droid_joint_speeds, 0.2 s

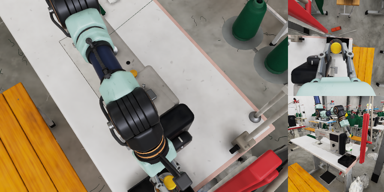R joints 9 13 91 7 -74 -14, 531 -60 1053, 50 4 -86, 8 -100 1, 30. Torso joints 513. Base. Camera 552 -144 1705, -31 22 -92, 59 81 0

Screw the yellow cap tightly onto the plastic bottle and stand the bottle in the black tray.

[0.04, -0.01, -0.21, 0.01, 0.20, 0.02, 1.00, 0.000, 0.000, 0.000, 0.00]
